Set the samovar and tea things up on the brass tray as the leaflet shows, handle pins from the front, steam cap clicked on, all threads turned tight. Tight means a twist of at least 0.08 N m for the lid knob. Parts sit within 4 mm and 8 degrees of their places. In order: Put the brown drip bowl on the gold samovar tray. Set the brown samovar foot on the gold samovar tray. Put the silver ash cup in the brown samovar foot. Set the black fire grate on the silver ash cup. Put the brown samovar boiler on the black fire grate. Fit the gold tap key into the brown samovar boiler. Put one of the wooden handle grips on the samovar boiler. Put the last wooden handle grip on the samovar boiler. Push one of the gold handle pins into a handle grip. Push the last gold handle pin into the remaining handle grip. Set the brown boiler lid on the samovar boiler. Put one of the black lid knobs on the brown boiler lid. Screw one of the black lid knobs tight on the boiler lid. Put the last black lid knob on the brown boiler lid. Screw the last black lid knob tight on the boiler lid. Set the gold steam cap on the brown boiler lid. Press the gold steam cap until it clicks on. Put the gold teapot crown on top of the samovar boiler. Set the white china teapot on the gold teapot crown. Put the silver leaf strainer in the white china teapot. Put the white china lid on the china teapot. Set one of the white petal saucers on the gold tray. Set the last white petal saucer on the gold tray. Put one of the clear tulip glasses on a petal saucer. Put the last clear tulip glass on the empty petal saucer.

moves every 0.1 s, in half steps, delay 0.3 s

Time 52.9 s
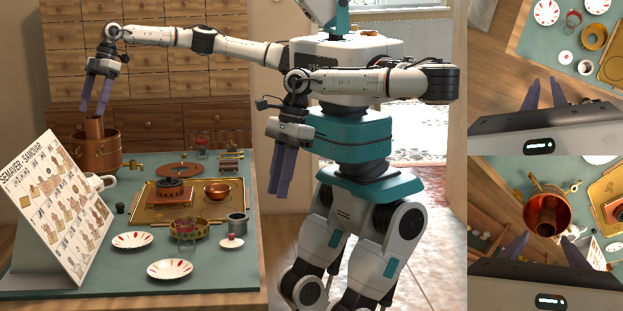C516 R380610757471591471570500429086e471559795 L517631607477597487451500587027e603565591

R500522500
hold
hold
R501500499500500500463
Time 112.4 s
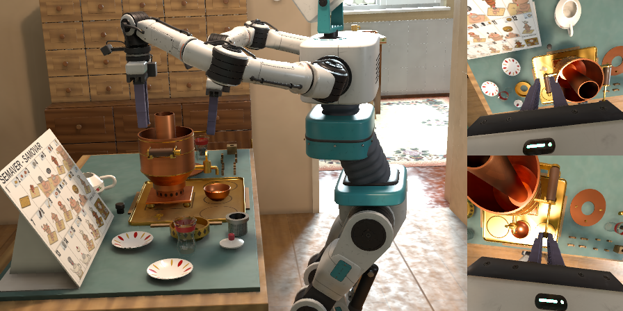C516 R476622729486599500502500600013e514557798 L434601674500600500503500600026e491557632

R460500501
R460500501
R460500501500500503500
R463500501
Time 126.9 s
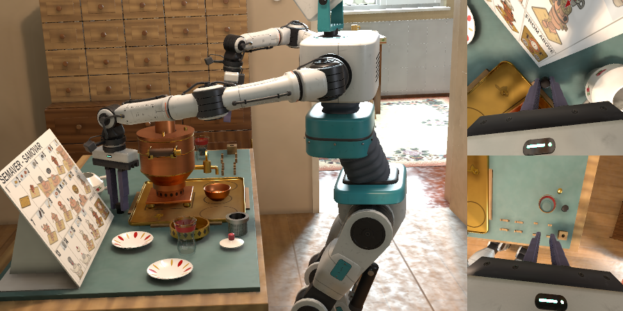C516 R487631807486599500502500600025e554564856 L410663684500600500413500550025e480584658

L508396488500462497500e505448485
Re499504499 L513396491500460500500e507442481
L520398493500462500500
L527402492499462499500
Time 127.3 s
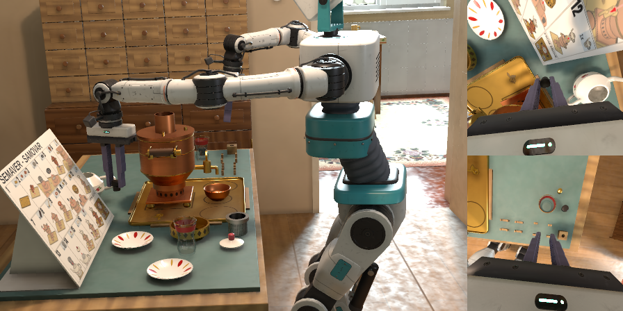C516 R487631807486599500502500600025e554564856 L410643682500600500405500530025e480576655

L536404495500462497500
L547410496501460499500
L562420501500460500500
L575434508499462499500
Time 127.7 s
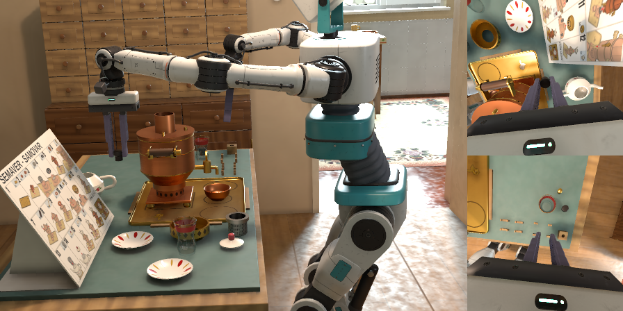C516 R487631807486599500502500600025e554565856 L414621680499600500400499501025e482564649

L584458522500462497500e525482456
L585480532503462497500e523486460
L578496533500466497500
L563504532500474497500
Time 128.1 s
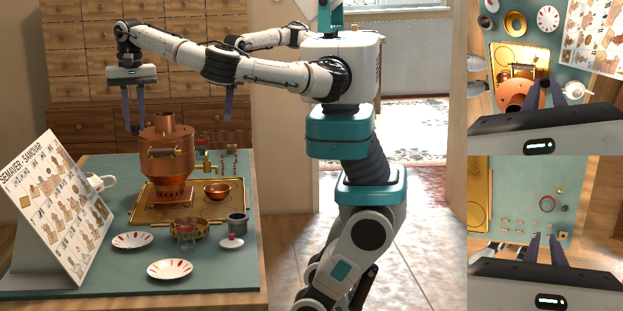C516 R487631807486599500502500600025e554565856 L429604681499600499404499472025e487557640

L537506520501486499500
L512504508501494499500
hold
hold
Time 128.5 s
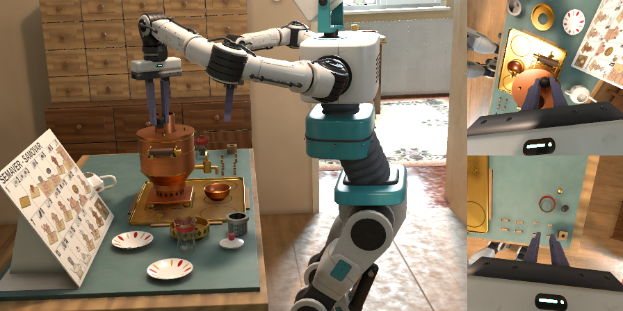C516 R487631807486599500502500600025e554565856 L444603687499600499413499452025e491556633

hold
hold
L501508501
L501516501
L500516500
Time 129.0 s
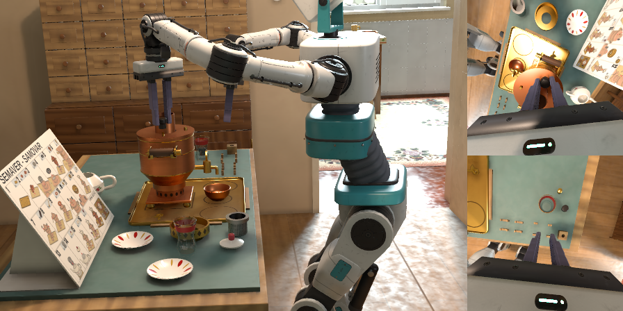C516 R487631807486599500502500600025e554565856 L444604688500600500413500450025e492556633

L499512499
L500508500
hold
hold
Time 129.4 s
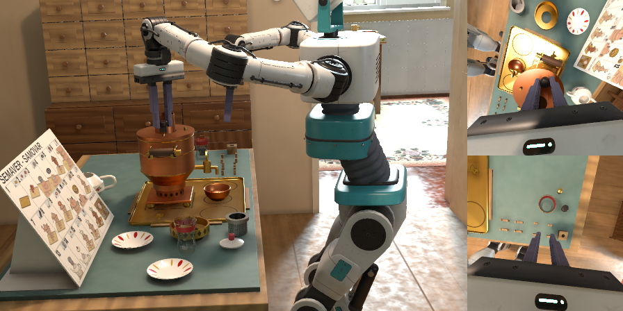C516 R487631807486599500502500600025e554565856 L445606688500600500413500450025e491557632

hold
L500506500
L500510500
L500510500
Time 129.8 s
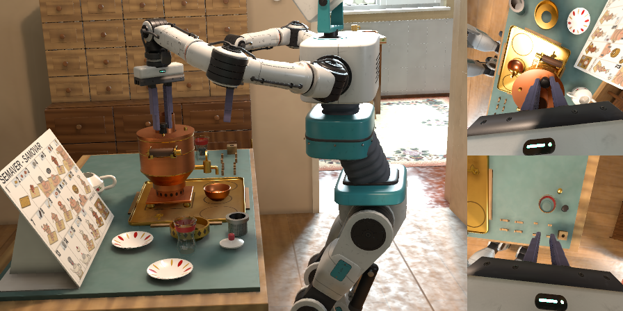C516 R487631807486599500502500600025e554565856 L445607688500600500413500450025e491557632

L500506500500508500500
L500504500500540500500
L500504500500576500500
L500504500500594500500e500500500
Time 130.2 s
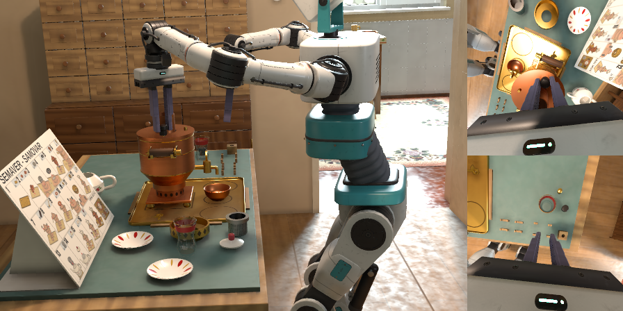C516 R487631807486599500502500600025e554565856 L445608688499600500413500451025e491558632

L500504500500598500500
L500504500500600500500
L500504500500600500500
L500504500499598501500
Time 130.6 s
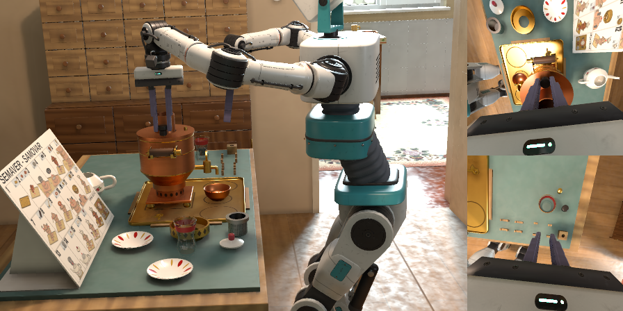C516 R487631807486599500502500600025e554565856 L444608688500600500400500504025e491559632

L500504500499598501500e500500500
L500504500500598500500
L500504500500598500500
L501504499500598500500
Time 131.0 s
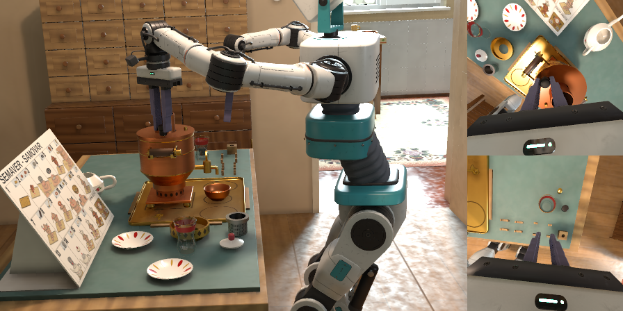C516 R487631807486599500502500600025e554565856 L444608688499600500428500570025e491560632

L501504499500592500500e499500501
L501504499500558500500
L501504499500522500500
hold
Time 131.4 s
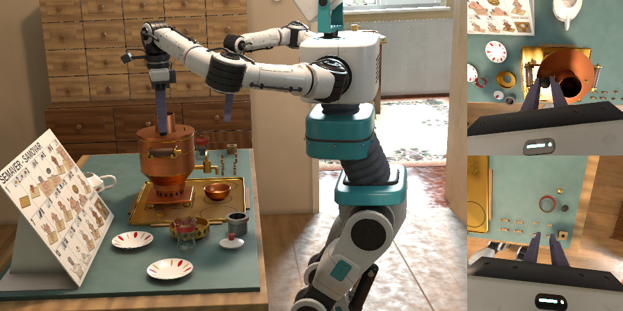C516 R487631807486599500502500600025e554565856 L444609688499600500492499600025e491561632

L501504499499502499500
hold
hold
L501504499499500499510
L501504499499500499506
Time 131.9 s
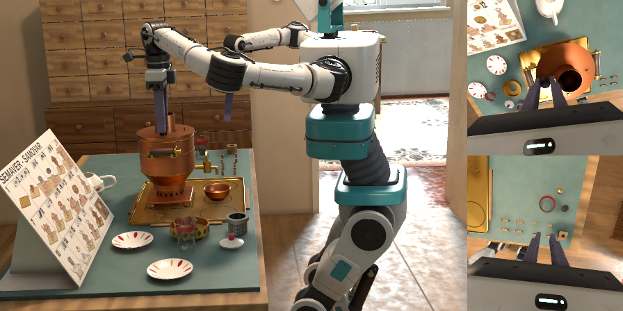C516 R487631807486599500502500600025e554565856 L444609688499600500510500600025e491561632

hold
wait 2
L500502503500500500500
L499496501
L500476500
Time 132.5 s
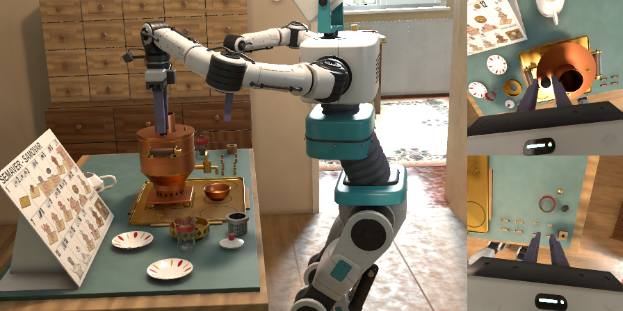C516 R487631807486599500502500600025e554565856 L444609688500600500510500600034e491561632

L501456499
L500452500
L500458500500494500500e502472509
L500476500500456500500e507472502
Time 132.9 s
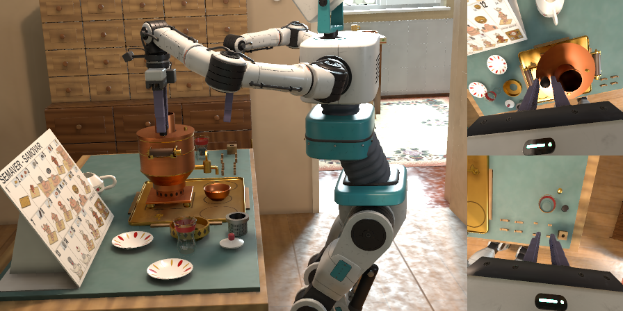C516 R487631807486599500502500600025e554565856 L444607688500600500510500600031e491560632

L500492500500416500500e506480500
L500502500500398500500e503490500
L499500499500394500500
L500500500500394500500
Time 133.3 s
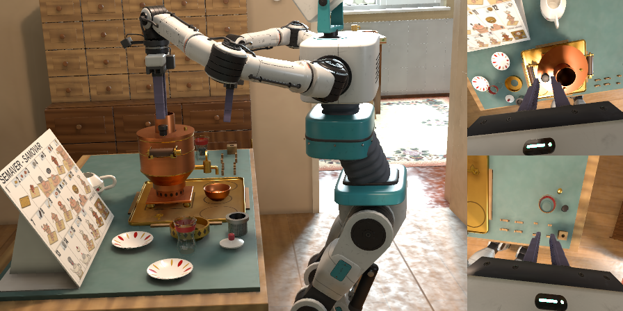C516 R487631807486599500502500600025e554565856 L444598688499600500496500600031e491555634

L500500500500394500500e504490499
L500500500500394500500
L500500500501394499500
L500502500501394499500e504492499
